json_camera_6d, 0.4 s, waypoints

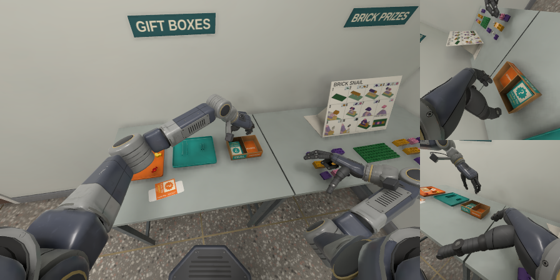R 414 122 594, -57 48 66, -33 -88 36, 96, tips 86 -23 92, 18 104 124, 4 107 125, -9 38 59, -21 38 54. L 135 -37 704, -4 35 94, -99 9 -7, 66, tips 16 -6 124, 24 -87 126, 7 -87 125, -10 -40 66, -21 -40 59. Base. Head 0 49. Camera 649, 0 -66 -75
{"right": {"position": [0.414, 0.122, 0.594], "rotation": [-0.751, 0.009, -0.661, -0.326, -0.875, 0.357], "gripper": 0.096, "thumb": [0.086, -0.023, 0.092], "index": [0.018, 0.104, 0.124], "middle": [0.004, 0.107, 0.125], "ring": [-0.009, 0.038, 0.059], "little": [-0.021, 0.038, 0.054]}, "left": {"position": [0.135, -0.037, 0.704], "rotation": [0.109, 0.932, -0.345, -0.993, 0.088, -0.075], "gripper": 0.066, "thumb": [0.016, -0.006, 0.124], "index": [0.024, -0.087, 0.126], "middle": [0.007, -0.087, 0.125], "ring": [-0.010, -0.040, 0.066], "little": [-0.021, -0.040, 0.059]}, "base": [0.000, 0.000, 0.000], "head": [0.001, 0.849]}

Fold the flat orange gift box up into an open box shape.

{"right": {"position": [0.413, 0.121, 0.594], "rotation": [-0.751, 0.010, -0.661, -0.326, -0.875, 0.357], "gripper": 0.096, "thumb": [0.086, -0.023, 0.093], "index": [0.017, 0.104, 0.124], "middle": [0.005, 0.107, 0.125], "ring": [-0.010, 0.038, 0.059], "little": [-0.021, 0.038, 0.054]}, "left": {"position": [0.134, -0.037, 0.705], "rotation": [0.109, 0.932, -0.345, -0.993, 0.088, -0.075], "gripper": 0.066, "thumb": [0.015, -0.007, 0.124], "index": [0.024, -0.088, 0.126], "middle": [0.007, -0.087, 0.125], "ring": [-0.010, -0.040, 0.066], "little": [-0.022, -0.040, 0.058]}, "base": [-0.011, -0.010, 0.038], "head": [0.003, 0.849]}
